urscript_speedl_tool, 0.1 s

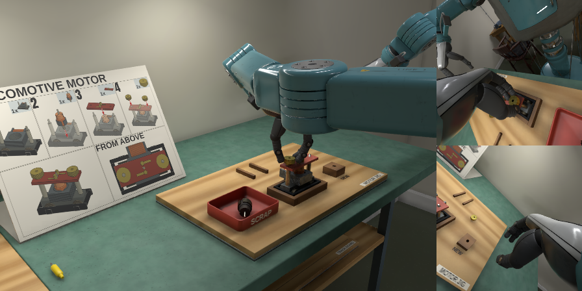R 356 302 1033, 0 100 0, -69 0 73, 42, tips 15 18 124, 24 76 126, 7 75 125. L 158 355 861, 0 100 0, -98 0 -22, 22, tips 15 -28 125, 24 -65 125, 6 -65 125. Base. Camera 472, 0 36 93, 100 -1 0

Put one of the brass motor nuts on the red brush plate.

speedl(in_tool([0.000, 0.000, 0.000, 0.00, 0.00, 0.00]), a=5) # right
rq_move(144) # right
set_thumb([0.000, 0.000, 0.000]) # right
set_index([0.000, 0.000, 0.000]) # right
set_middle([0.000, 0.000, 0.000]) # right
speedl(in_tool([0.008, 0.001, 0.000, -0.01, 0.05, -2.10]), a=5) # left
rq_move(176) # left
set_thumb([0.004, 0.045, -0.009]) # left
set_index([-0.001, -0.040, 0.001]) # left
set_middle([0.000, -0.036, 0.000]) # left
set_base([0.000, 0.000, 0.00])
